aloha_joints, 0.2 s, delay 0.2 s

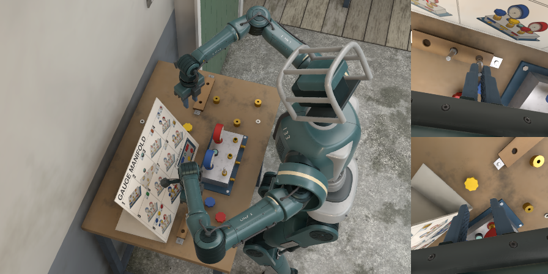R joints 106 28 -106 87 -76 83 -95, 504 -117 172, 0 0 -100, -48 -88 0, 34. L joints 98 54 -113 118 -93 74 -112, 394 221 67, 0 0 -100, 8 -100 0, 7. Torso joints 386. Base. Camera 80 984 1784, 17 -51 -85, -95 -30 -1
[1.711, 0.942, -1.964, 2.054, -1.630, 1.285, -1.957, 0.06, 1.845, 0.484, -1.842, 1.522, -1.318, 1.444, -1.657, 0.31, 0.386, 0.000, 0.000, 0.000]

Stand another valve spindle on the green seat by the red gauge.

[1.852, 0.900, -1.865, 2.181, -1.469, 1.415, -1.815, 0.00, 1.844, 0.485, -1.843, 1.523, -1.320, 1.442, -1.657, 0.31, 0.387, 0.000, 0.000, 0.000]
